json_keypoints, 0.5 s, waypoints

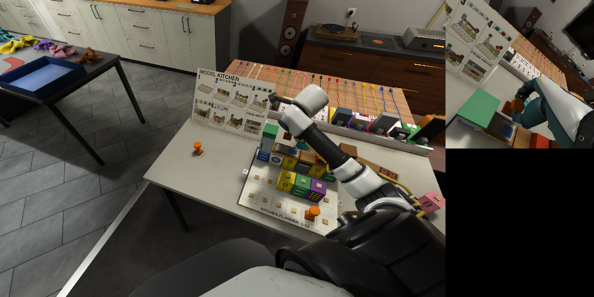R 429 -492 194, 0 -1 -100, 69 -72 0, 27, tips 15 26 124, 23 68 125, 6 69 125, -10 43 56, -22 42 51. Base. Head -24 50. Camera 60 -36 695, 58 -26 -77, -41 -91 0
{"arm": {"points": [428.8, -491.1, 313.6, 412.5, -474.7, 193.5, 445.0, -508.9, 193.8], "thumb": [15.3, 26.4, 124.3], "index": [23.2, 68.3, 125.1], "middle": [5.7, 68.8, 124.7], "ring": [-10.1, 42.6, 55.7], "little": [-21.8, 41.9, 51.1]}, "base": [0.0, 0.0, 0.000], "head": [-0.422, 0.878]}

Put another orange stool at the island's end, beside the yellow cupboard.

{"arm": {"points": [353.4, -399.1, 302.8, 341.9, -387.4, 182.8, 364.3, -411.0, 182.7], "thumb": [16.3, 41.4, 120.3], "index": [22.2, 61.2, 123.3], "middle": [5.7, 62.0, 122.3], "ring": [-10.2, 42.7, 55.6], "little": [-21.4, 41.6, 51.4]}, "base": [0.0, 0.1, 0.000]}
